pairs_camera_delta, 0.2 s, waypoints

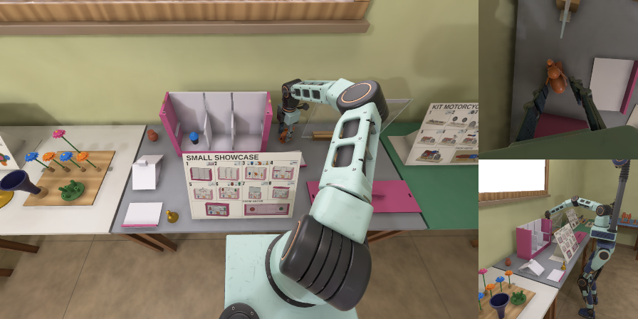R 236 -135 1003, 8 52 85, 46 74 -50, 54. Base. Camera 811, 0 -56 -83

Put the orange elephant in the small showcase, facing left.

position x=+0 y=+0 z=+0 grip=-31 | base forward=+0 left=+0 turn_left=+0.0
